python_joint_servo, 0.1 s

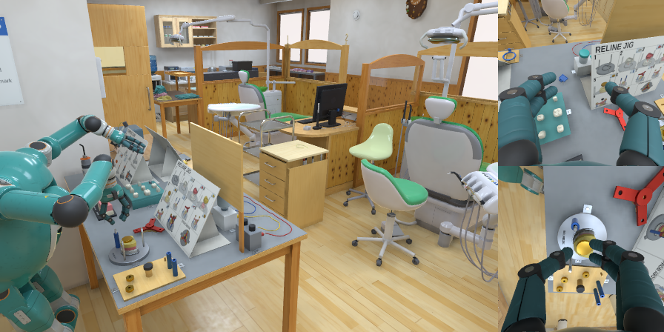R joints 89 62 -58 125 94 -95 53, 379 -142 144, 7 2 -100, 87 49 7, 24, tips 0 -21 145, 12 20 147, -12 20 146. L joints 88 84 -45 138 -118 83 -13, 484 215 313, 82 -5 -57, -3 -100 5, 73, tips 0 46 145, 12 -45 147, -12 -44 147. Torso joints 468. Base. Camera 549 -1422 801, 26 90 -35, 96 -28 -1
right.servo_j([1.548, 1.089, -1.017, 2.190, 1.639, -1.662, 0.931])
right.gripper.move(0.024)
right.move_thumb(0.000, -0.021, 0.145)
right.move_index(0.012, 0.020, 0.147)
right.move_middle(-0.012, 0.020, 0.146)
left.servo_j([1.540, 1.468, -0.788, 2.402, -2.053, 1.441, -0.221])
left.gripper.move(0.073)
left.move_thumb(0.000, 0.046, 0.145)
left.move_index(0.012, -0.045, 0.147)
left.move_middle(-0.012, -0.044, 0.147)
torso.move(0.468)
base.move(0.000, 0.000, 0.000)

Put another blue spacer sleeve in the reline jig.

right.servo_j([1.504, 1.156, -1.003, 2.043, 1.636, -1.669, 0.494])
right.move_index(0.012, 0.021, 0.147)
left.gripper.move(0.074)
